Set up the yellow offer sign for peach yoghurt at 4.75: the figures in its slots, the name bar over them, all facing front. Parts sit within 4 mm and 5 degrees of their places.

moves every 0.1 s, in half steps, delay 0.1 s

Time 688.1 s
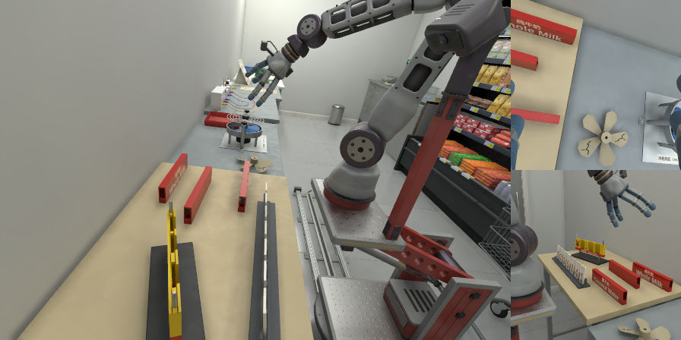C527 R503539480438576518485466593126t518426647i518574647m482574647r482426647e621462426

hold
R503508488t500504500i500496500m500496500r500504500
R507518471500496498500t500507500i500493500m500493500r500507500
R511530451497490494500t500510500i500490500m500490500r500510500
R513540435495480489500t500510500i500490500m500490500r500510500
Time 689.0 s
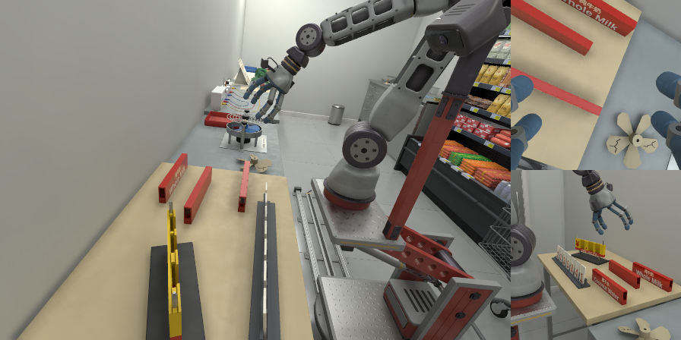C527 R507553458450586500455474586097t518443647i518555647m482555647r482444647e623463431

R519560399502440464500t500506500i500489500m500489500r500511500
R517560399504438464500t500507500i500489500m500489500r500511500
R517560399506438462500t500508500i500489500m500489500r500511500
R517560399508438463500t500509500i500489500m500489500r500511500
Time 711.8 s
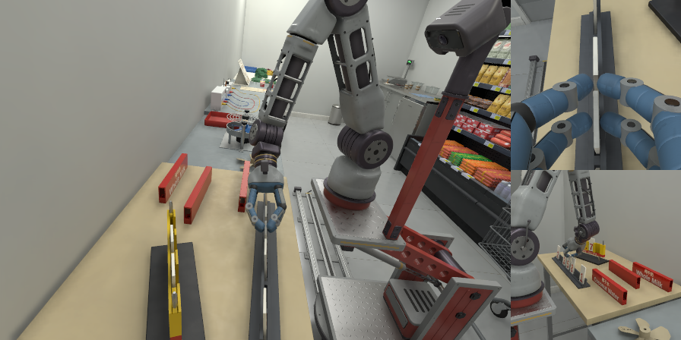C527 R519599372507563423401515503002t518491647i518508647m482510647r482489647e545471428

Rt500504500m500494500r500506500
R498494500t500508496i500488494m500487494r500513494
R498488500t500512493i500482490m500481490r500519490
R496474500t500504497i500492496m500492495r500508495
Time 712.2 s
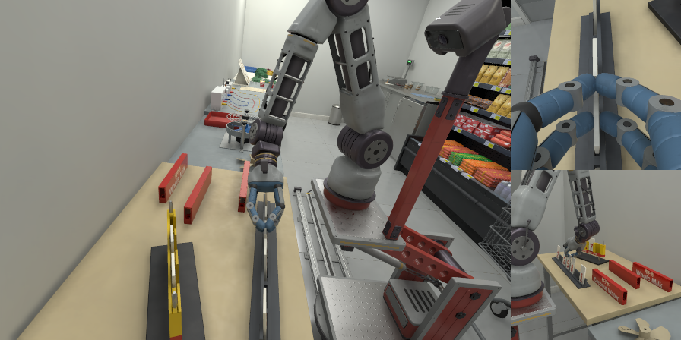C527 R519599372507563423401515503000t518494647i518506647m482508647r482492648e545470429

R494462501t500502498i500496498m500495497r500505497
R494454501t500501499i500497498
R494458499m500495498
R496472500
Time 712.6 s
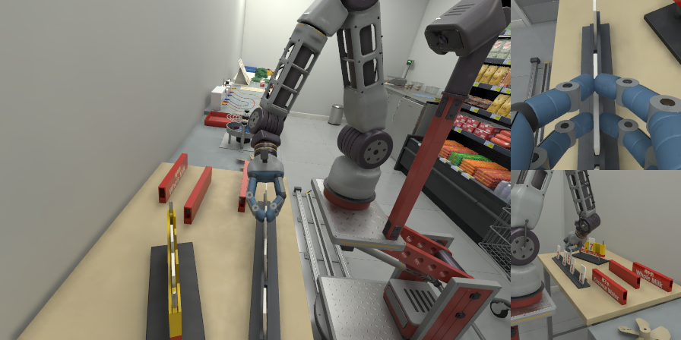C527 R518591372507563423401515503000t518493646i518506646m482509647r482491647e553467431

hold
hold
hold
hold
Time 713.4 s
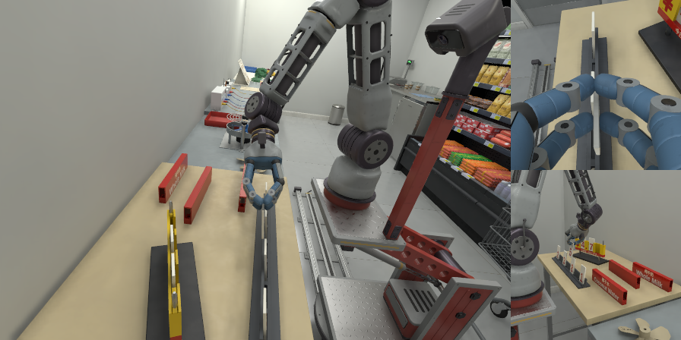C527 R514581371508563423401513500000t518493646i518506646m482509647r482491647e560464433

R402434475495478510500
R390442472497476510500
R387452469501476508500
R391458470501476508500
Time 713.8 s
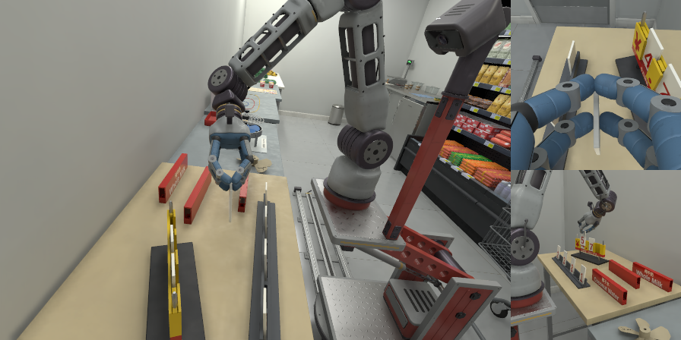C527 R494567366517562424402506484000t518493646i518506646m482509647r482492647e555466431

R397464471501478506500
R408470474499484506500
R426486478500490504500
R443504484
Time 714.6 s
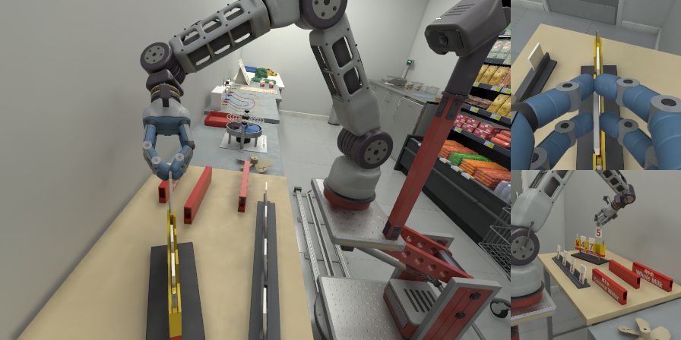C527 R467561359526564427405502468000t518493646i518506646m482509647r482492647e533479425

R500516502500502502500
R500532502
R498540500
R498538498
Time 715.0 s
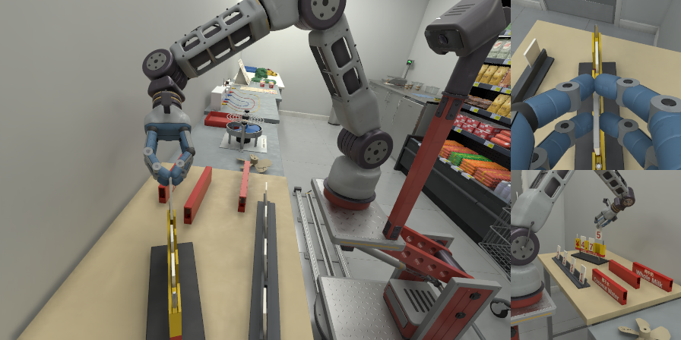C527 R467565359525564427405501469000t518493646i518506646m482509647r482492647e532479425

R500534500
R502526500
R500524502
R500528502498500500500
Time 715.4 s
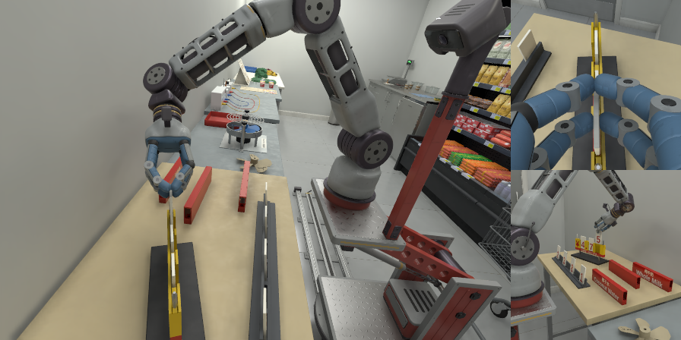C527 R467572359525564427405501469000t518493646i518506646m482509647r482492647e529481424

R498536504
R498542502498500500500
R500544500498500500500
R502542500i500497499
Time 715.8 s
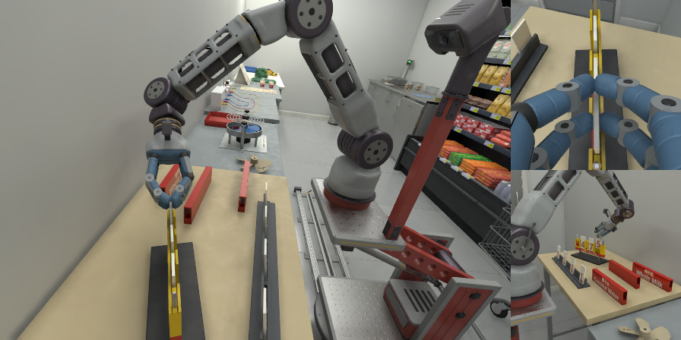C527 R467580359525563426405500469000t518493646i518506646m482509647r482492647e526484424

R500534500
R498524500
R500510500
hold
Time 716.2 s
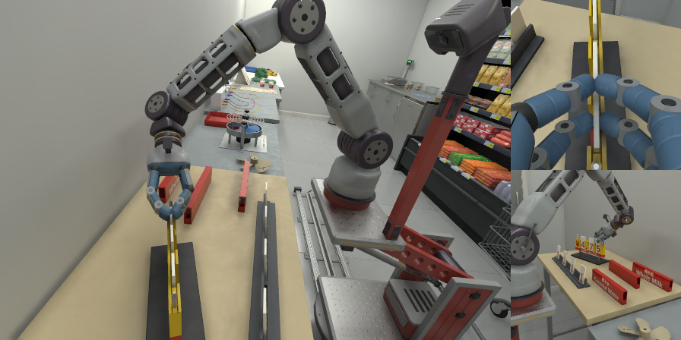C527 R467586359525562426405500469000t518493646i518506646m482509647r482492647e522487423

hold
R500502500
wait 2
Rt500501499i500498499m500496498r500504498
Rt500497500i500503500m500500499r500500499
Rt500492500i500508500m500505500r500495500
Rt500491500i500509500m500506500r500494500
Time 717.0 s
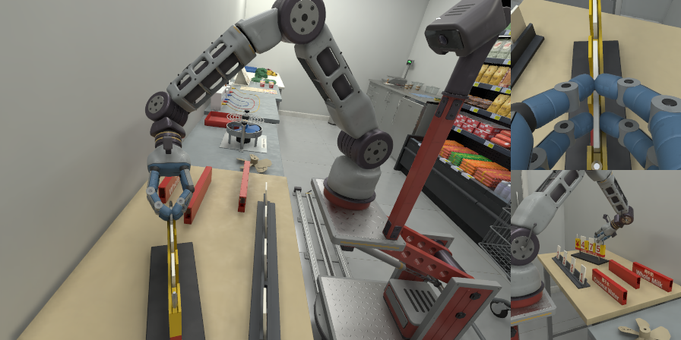C527 R467587359525563426405500469000t518492646i518507646m482509646r482491646e522487423

Rt500494500m500506500r500493500
Rr500496500
Rm500501500
hold
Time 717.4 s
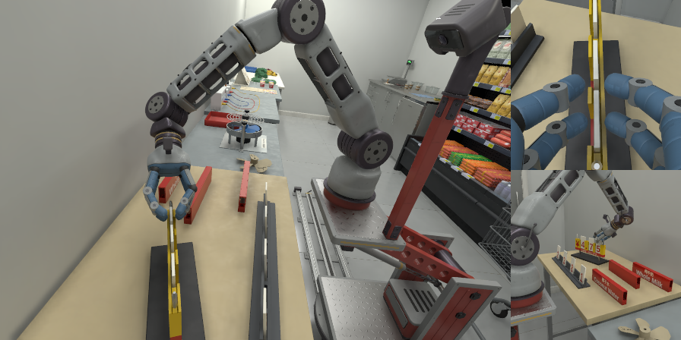C527 R467587359525562426405500469015t518484646i518515646m482515646r482484646e522487423

hold
R500474500t500496500i500505500m500505500r500496500
R501450506t500492500i500508500m500508500r500492500
R502440532502502502500t500489500i500511500m500511500r500489500
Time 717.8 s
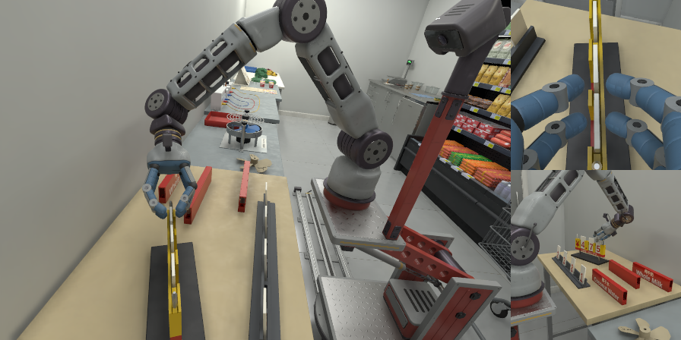C527 R467583359525562426405500469019t518482646i518517646m482517646r482483646e523487423

R501448563506506503500t500489500i500512500m500512500r500488500
R505468597510510503500t500489500i500512500m500512500r500488500
R507492617515514506500t500492500i500509500m500510500r500491500
R506508627519518506500m500506500
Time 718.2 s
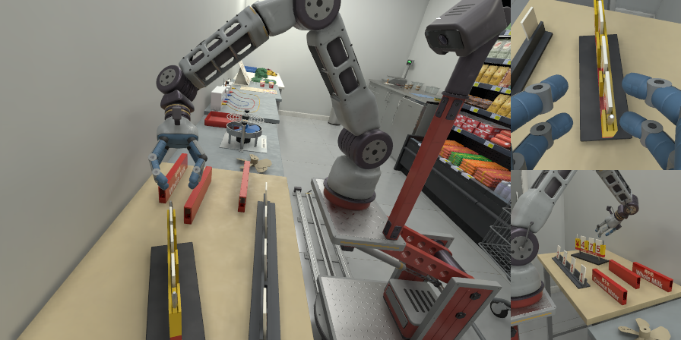C527 R468575378517568429403499475049t518468646i518532646m482532646r482468647e533477433

R508514628521518506500r500497500
R506520629522518504500
R508518628524518503500
R506518627524518501500
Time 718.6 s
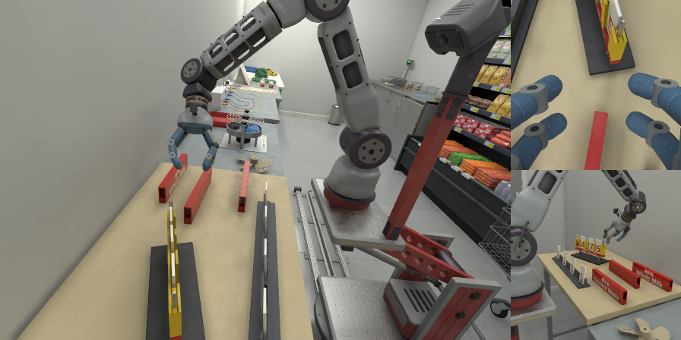C527 R469578403507577437401498487053t518466646i518534646m482534646r482466646e539473440

R506518627524518501500
R506520627524518501500
R506518625522516498500
R505522615518512498500
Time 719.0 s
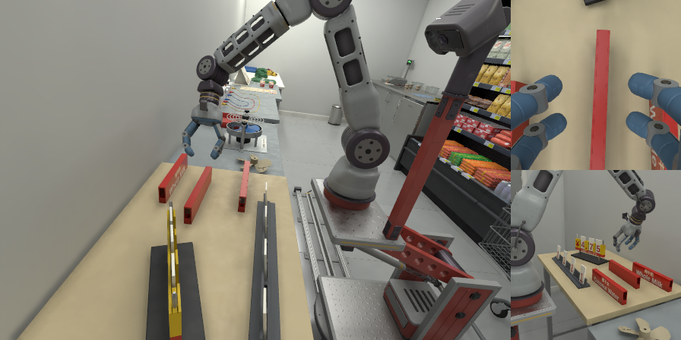C527 R470582430499587450400499500053t518466646i518534646m482534646r482466646e544470448

R503532599514510500500
R503542567
R500548536504502498500
R498534514
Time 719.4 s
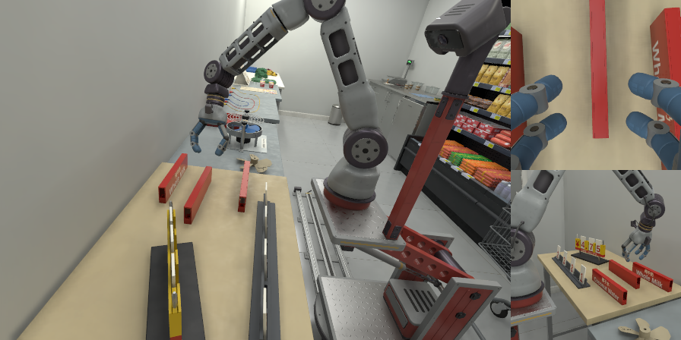C527 R471589448497590457400499506053t518466646i518534646m482534646r482466646e543472455

hold
hold
R500500498
hold
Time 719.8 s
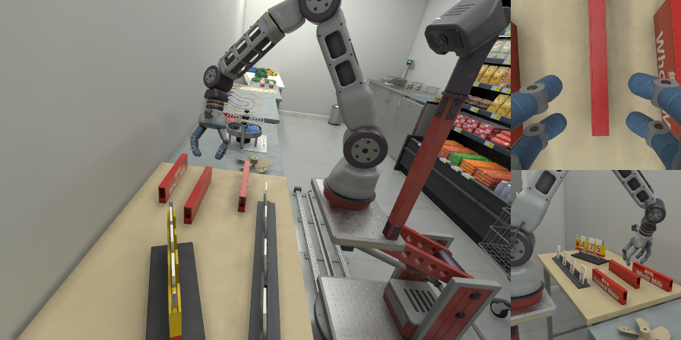C527 R471592449497591458400500506053t518466646i518534646m482534646r482466646e541473456

hold
R497508488508500501500t500502500i500497500m500497500r500503500
R495516473516500500500t500507499i500490498m500489498r500511498
R494526459522500498500t500502500i500498500m500497500r500503500
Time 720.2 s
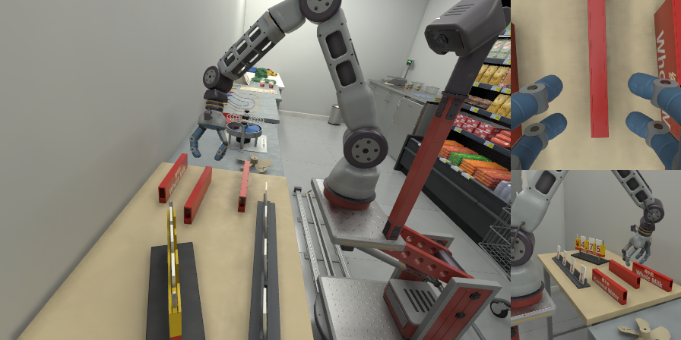C527 R470594447497593463400499506048t518468646i518532646m482532646r482468646e541473454

R494534449526500499500t500506499i500492499m500492499r500509499
R492542441530500499500t500515496i500479494m500479494r500521494
R495544439532500500500t500502501i500499501m500499501r500502501
R496546443532500498500t500499501i500501501m500501501r500500501
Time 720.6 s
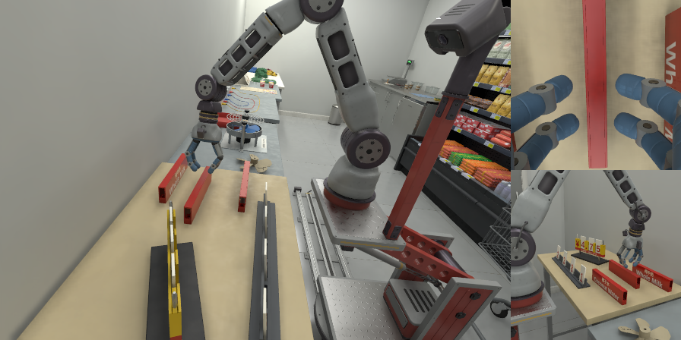C527 R469602437498598481400499506025t518478644i518519643m482518643r482482644e538474446

R498544449528500499500t500498502i500503502m500503502r500496502
R496536463520500500500i500499500m500499500r500500501
R498524478510502499500t500501501i500500501m500501501r500499501
Rt500499501i500503501m500504501r500496501
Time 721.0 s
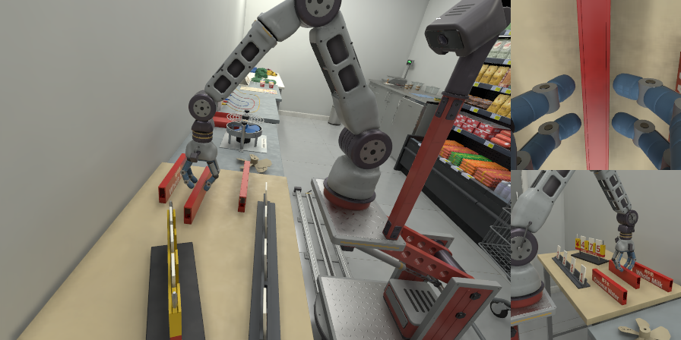C527 R468610428499600499400499506029t518477646i518522645m482521645r482479646e533477436

R500504498502500500500i500504501
Rt500499500
Rt500504500i500497500m500496500r500505500
Rt500506500i500495500r500505500
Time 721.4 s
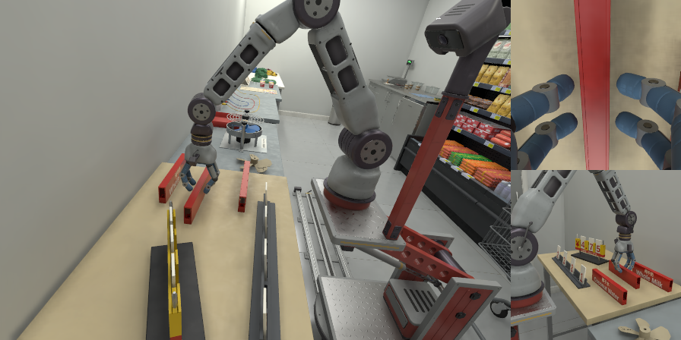C527 R468611428499600500400499506034t518475647i518525646m482525646r482475647e532478434

Rr500505500
Rt500505500i500496500m500496500r500505500
Rt500504500i500496500m500496500r500505500
Ri500496500m500496500
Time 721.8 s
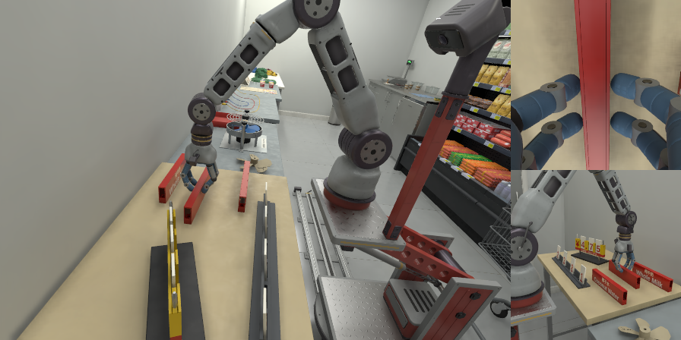C527 R468611428499600500400499506022t518482647i518520646m482520646r482481647e532478435

Rt500505498i500494498m500494498r500506498
Rt500513494i500482493m500482493r500519492
R500498500t500520490i500473487m500473487r500528486
R500494500t500518492i500476489m500476489r500525488
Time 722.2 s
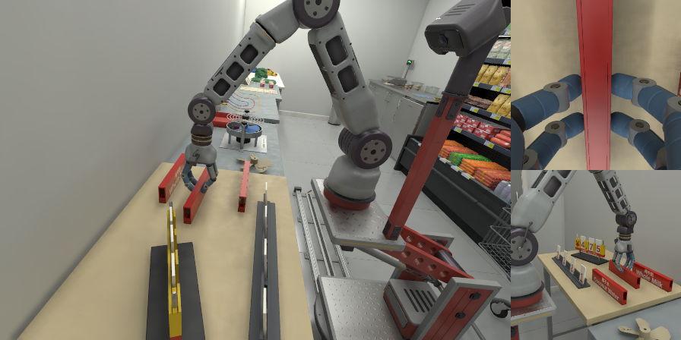C527 R468611428499600500400499506017t518484646i518517646m482517646r482484646e532478435

R500482500t500516493r500523489
R500468500
R502456500
R500450500
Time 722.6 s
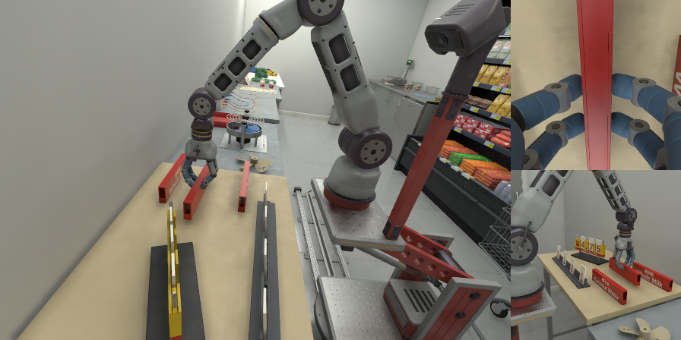C527 R469605428499600500400499506016t518485646i518517646m482517646r482485646e536475435

R500458500
hold
R500496500
hold
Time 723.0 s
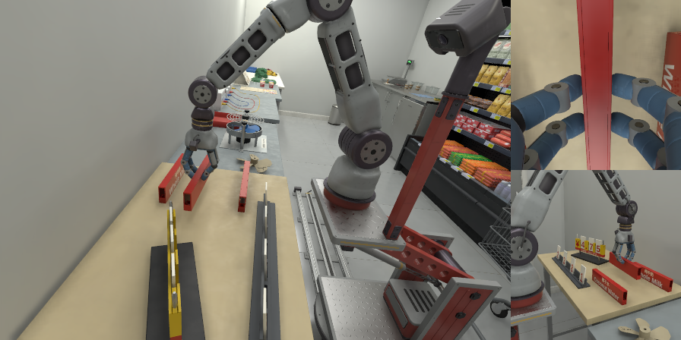C527 R469600428499600500400499506016t518485646i518517646m482517646r482485646e539473435

hold
R500472496500494500500
R501444490500486500500
R503428476500468500500
R506428462500448500500
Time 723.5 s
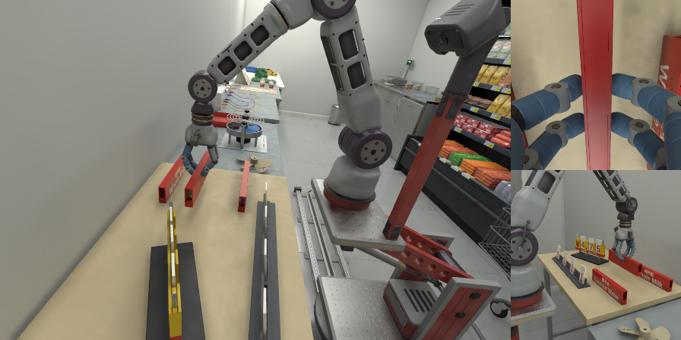C527 R469592426499600500400499498016t518485646i518517646m482517646r482485646e544470435

R507432451500428502500
R508444445500416502500
R509454441500410502500
R509460437502410502500
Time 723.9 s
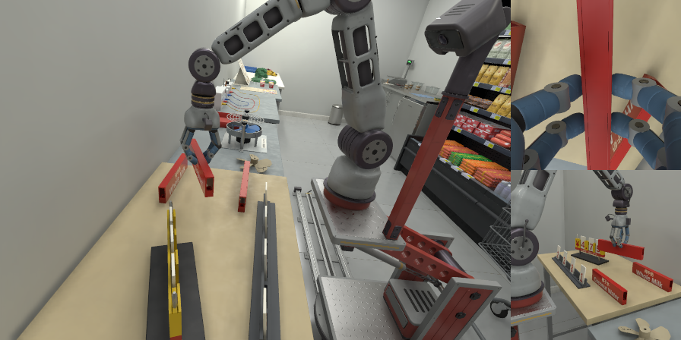C527 R470580417498600499411498454016t518485646i518517646m482517646r482485646e550468433

R509466435502410502500
R509470433502410500500
R511474433502408500500
R510478429500408500500
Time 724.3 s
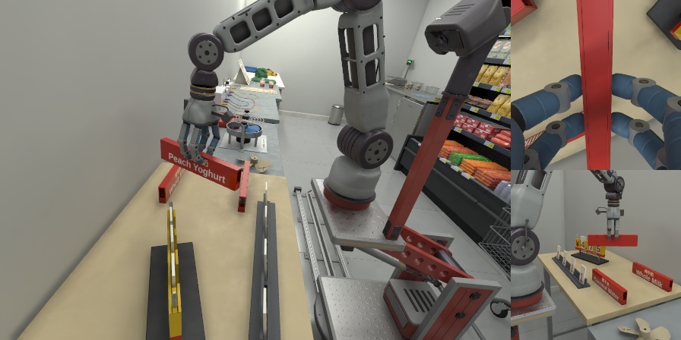C527 R473572402498600499467498406016t518485646i518517646m482517646r482485646e554466428

R510478429500410500500
R510482429502410500500
R512482429502410500500
R510484429500410498500
